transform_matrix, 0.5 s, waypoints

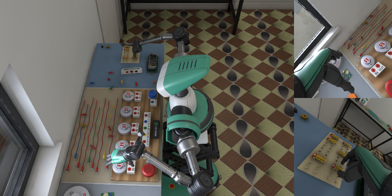R 388 -660 40, 9 0 -100, 0 -100 0, 10, tips 15 29 124, 16 64 125, 6 43 74, -10 40 66, -22 39 60. L 359 375 245, 0 0 -100, -97 26 0, 96, tips 15 12 123, 21 -106 124, 4 -106 125, -13 -107 122, -28 -104 102. Base. Camera 144 1052 1563, 6 -64 -77, -100 -6 -4
right matrix: 0.996 0.001 0.089 0.388 0.001 -1.000 0.000 -0.660 0.089 0.000 -0.996 0.040; gripper: 0.010; thumb: 0.015 0.029 0.124; index: 0.016 0.064 0.125; middle: 0.006 0.043 0.074; ring: -0.010 0.040 0.066; little: -0.022 0.039 0.060
left matrix: -0.256 -0.967 0.001 0.359 -0.967 0.256 0.002 0.375 -0.002 -0.001 -1.000 0.245; gripper: 0.096; thumb: 0.015 0.012 0.123; index: 0.021 -0.106 0.124; middle: 0.004 -0.106 0.125; ring: -0.013 -0.107 0.122; little: -0.028 -0.104 0.102
base: 0.000 0.000 0.000

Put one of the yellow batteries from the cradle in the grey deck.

right matrix: 0.996 0.001 0.089 0.388 0.001 -1.000 0.001 -0.660 0.089 -0.001 -0.996 0.017; index: 0.015 0.064 0.125; middle: 0.006 0.044 0.074; little: -0.021 0.039 0.060
left matrix: -0.256 -0.967 0.002 0.359 -0.967 0.256 0.002 0.375 -0.002 -0.001 -1.000 0.245
